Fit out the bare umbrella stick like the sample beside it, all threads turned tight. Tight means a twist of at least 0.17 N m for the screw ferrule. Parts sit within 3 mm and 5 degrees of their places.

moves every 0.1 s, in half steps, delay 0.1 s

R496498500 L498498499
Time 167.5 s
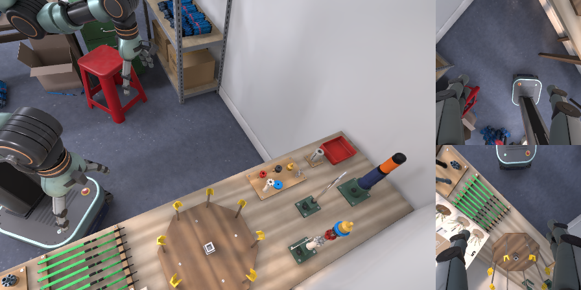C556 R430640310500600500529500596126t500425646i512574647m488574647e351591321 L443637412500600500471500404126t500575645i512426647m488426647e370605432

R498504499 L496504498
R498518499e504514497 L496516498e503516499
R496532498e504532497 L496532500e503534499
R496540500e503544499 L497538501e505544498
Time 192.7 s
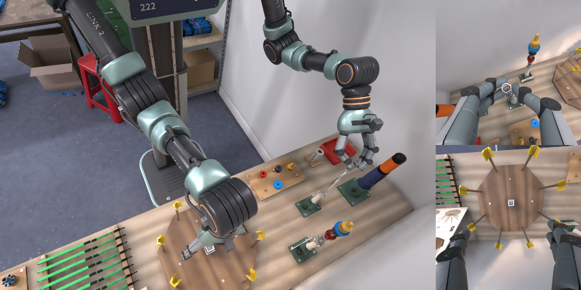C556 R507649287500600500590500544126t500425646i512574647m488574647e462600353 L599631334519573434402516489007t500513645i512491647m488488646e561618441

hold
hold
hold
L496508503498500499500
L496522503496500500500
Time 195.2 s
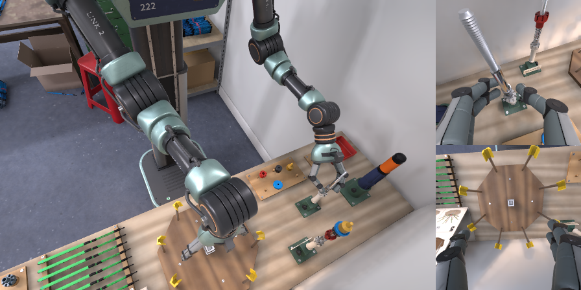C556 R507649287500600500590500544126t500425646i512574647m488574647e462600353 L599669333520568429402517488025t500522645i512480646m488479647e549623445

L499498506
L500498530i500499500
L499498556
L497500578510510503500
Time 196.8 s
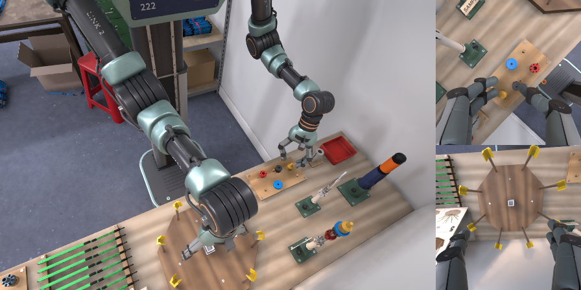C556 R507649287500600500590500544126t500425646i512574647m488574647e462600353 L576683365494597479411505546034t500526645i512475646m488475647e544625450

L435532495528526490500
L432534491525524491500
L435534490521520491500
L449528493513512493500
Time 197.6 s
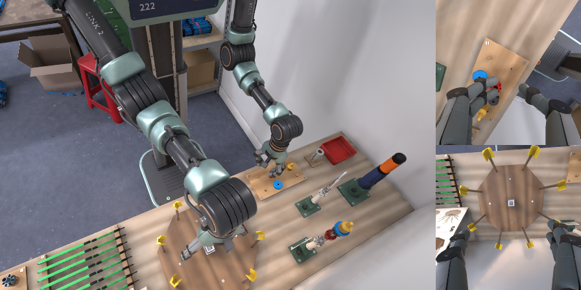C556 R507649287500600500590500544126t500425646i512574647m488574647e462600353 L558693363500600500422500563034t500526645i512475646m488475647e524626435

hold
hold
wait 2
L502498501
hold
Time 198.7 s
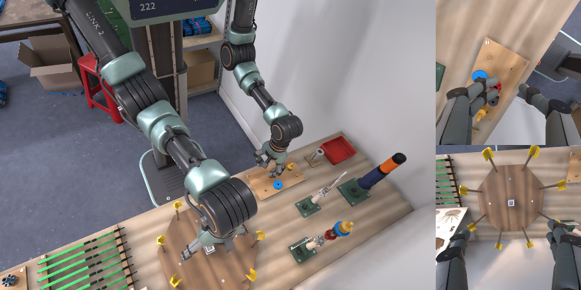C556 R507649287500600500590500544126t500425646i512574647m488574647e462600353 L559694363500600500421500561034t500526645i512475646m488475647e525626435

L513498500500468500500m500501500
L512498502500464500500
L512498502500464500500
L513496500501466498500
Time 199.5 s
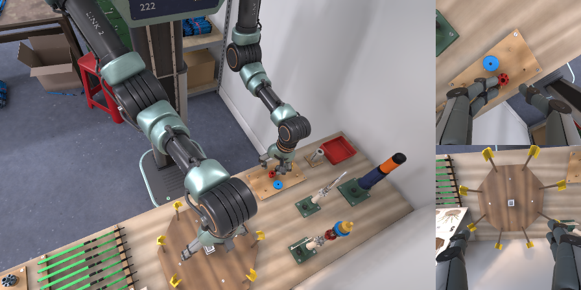C556 R507649287500600500590500544126t500425646i512574647m488574647e462600353 L565693363500600500402500518034t500526645i512475646m488476647e531626434

L513502500
L508504502
L502502501
hold
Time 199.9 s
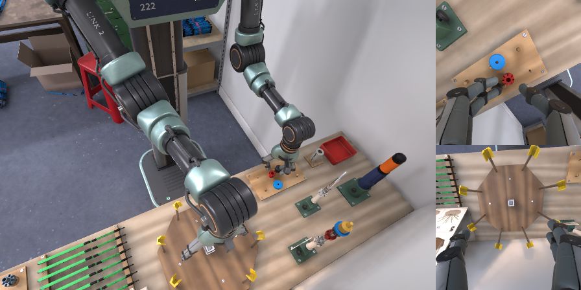C556 R507649287500600500590500544126t500425646i512574647m488574647e462600353 L568694363500600501401500515034t500526645i512475646m488476647e533625434

hold
hold
L496512503500510500500
L495526504500518500500t500498500i500502500m500501500
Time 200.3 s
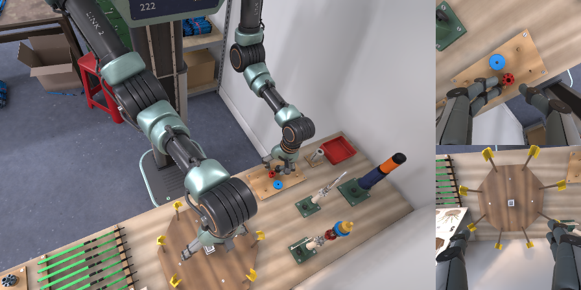C556 R507649287500600500590500544126t500425646i512574647m488574647e462600353 L568694363500600500401500515034t500526645i512475646m488476647e532625434

L495542504499514502500t500497499m500503499
L498544504499506502500t500497500m500503500
L498534504500502500500t500496500i500504500m500505500
L499516502
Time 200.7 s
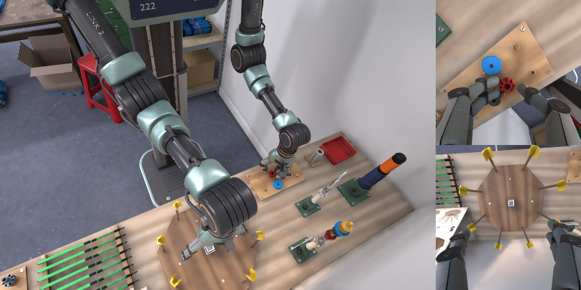C556 R507649287500600500590500544126t500425646i512574647m488574647e462600353 L567703363499600501403499524028t500523645i512477646m488479646e533625433

L497504501t500496500i500504500m500505500
Lt500496500i500504500m500505500
Lt500496500m500505500
Lt500501501i500504501m500499500
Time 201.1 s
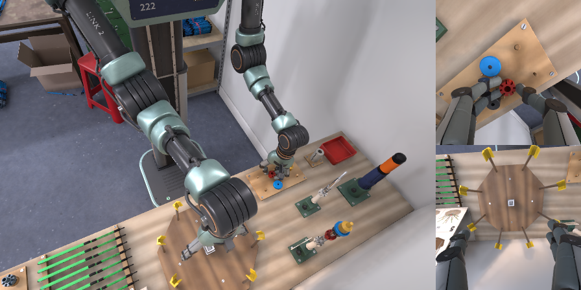C556 R507648287500600500590500544126t500425646i512574647m488574647e462600353 L567704363500600501403499524022t500520645i512481646m488482647e533625432

Lt500499500i500499500m500502499
Lt500495498i500502499m500505498
L499496502t500491497i500504498m500508498
L499478502t500494498i500503499m500505499
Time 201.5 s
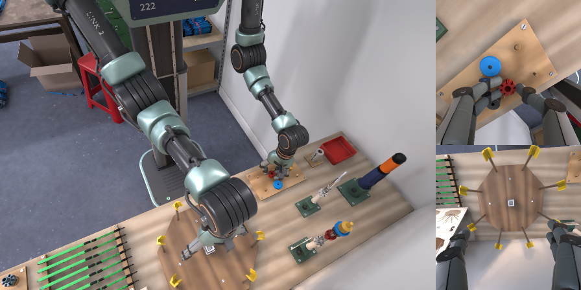C556 R507649287500600500590500544126t500425646i512574647m488574647e462600353 L567704363499600501403499524020t500519645i512482646m488483647e533625432

L500456500t500494498i500503499
L504430497500504500500t500494498i500504499m500506498
L508408493500508500500t500493498i500505499m500507498
L516394486500516500500t500492497
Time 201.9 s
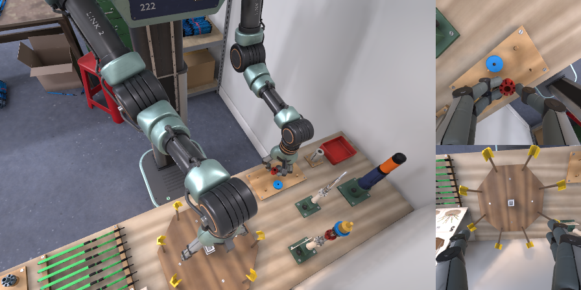C556 R507648287500600500590500544126t500425646i512574647m488574647e462600353 L568691363500600500404500526020t500519645i512482646m488483647e533625434

L525390479500522500500t500491497i500506498m500508497
L533392472498530499500t500490497i500507498m500509497
L536394467496534498500
L539400466496534495500t500490496
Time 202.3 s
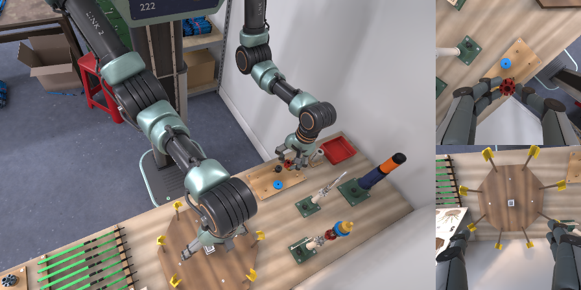C556 R507649287500600500590500544126t500425646i512574647m488574647e462600353 L573672358500600499409501542019t500518645i512482646m488483647e537624430

L543400462494536494500
L547402459492536494500
L549404456489536492500
L551408455490534490500
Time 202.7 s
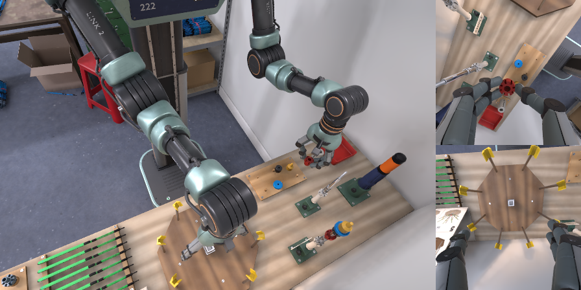C556 R507649287500600500590500544126t500425646i512574647m488574647e462600353 L583652349503600494423506563019t500518645i512482646m488483647e546620422

L552414453493532492500
L551428455503526499500
L545448458513518505500
L537468465517512507500
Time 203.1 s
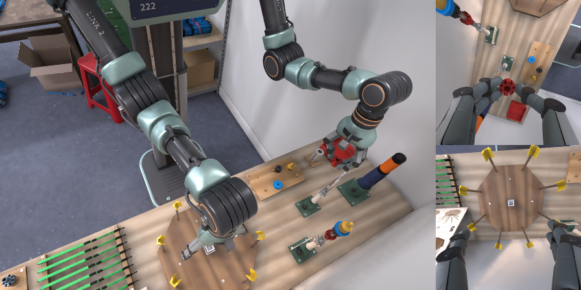C556 R507648287500600500590500544126t500425646i512574647m488574647e462600353 L593636340504600491437510577019t500518645i512482646m488483647e556612412

L526482473515508506500
L516492483509502505500
L508498493504500502500
L504502500
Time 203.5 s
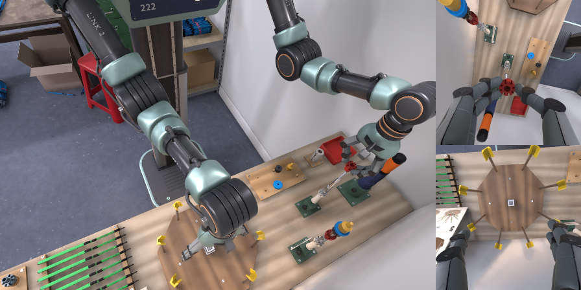C556 R507649287500600500590500544126t500425646i512574647m488574647e462600353 L599633334500600500441499580019t500518645i512482646m488483647e561602401

L502500501
hold
hold
hold
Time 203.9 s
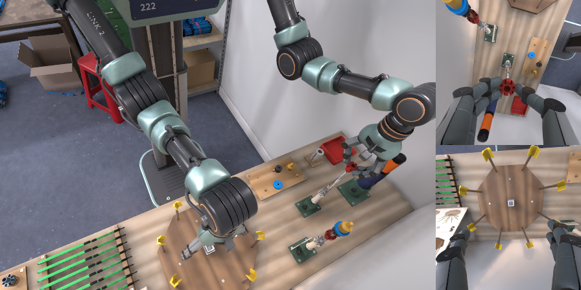C556 R507649287500600500590500544126t500425646i512574647m488574647e462600353 L599634334500600500441500581019t500518645i512482646m488483647e562601400

L497498501
L497500501t500491497i500508497
L497510501
L496520503
L496532503498500499500
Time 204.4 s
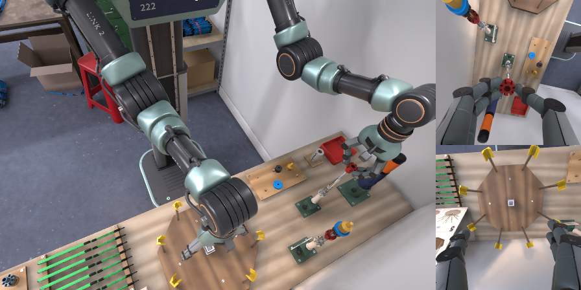C556 R507648287500600500590500544126t500425646i512574647m488574647e462600353 L599635334500600500441500581019t500518645i512482646m488483647e562601400

L497540501496500498500
L496544503
L496544503
L499552502
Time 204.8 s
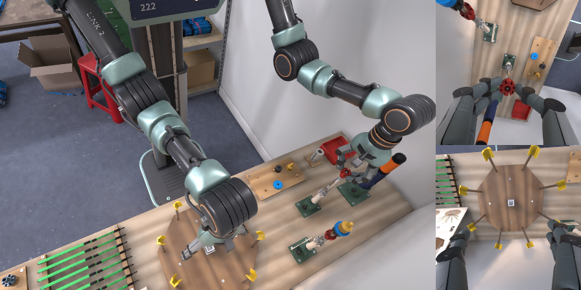C556 R507649287500600500590500544126t500425646i512574647m488574647e462600353 L599644334500600499441501581019t500518645i512483646m488483647e560604402

L499560502
L496558503
L496552503t500493498i500505498m500506498
L497534501t500498499i500502499m500502499
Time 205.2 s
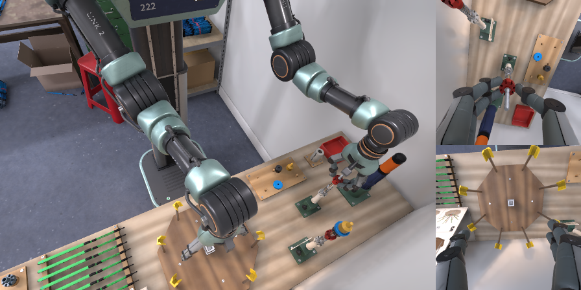C556 R507649287500600500590500544126t500425646i512574647m488574647e462600353 L599655334500600499441501581019t500518645i512483646m488483647e559605403

L497514501t500501500i500499500m500499500
L497500501t500502500i500498500m500498500
Lt500503500i500497500m500497500
Lt500504500i500496500m500496500
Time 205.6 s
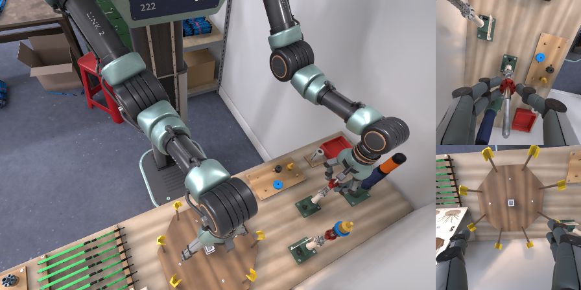C556 R507649287500600500590500544126t500425646i512574647m488574647e462600353 L599660334501600499441501581023t500521645i512481646m488481647e559606404

Lt500504500i500496500m500494500
Lm500496500
hold
hold
